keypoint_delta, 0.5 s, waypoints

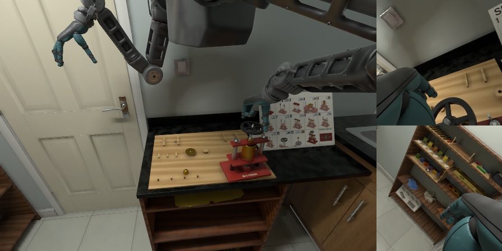R -426 124 694, 0 100 0, -94 0 -34, 96, tips 15 -12 123, 21 106 124, 4 106 125, -13 107 122. L 246 338 583, -1 100 0, 47 1 -88, 70, tips 15 12 123, 15 -101 125, 6 -43 74, -10 -40 66. Base. Camera 1465, -1 51 86, 100 2 0

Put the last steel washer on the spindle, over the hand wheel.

R500500500 L462497527485501519513501480t500482499i500516493m500500500r500500500 B500500500
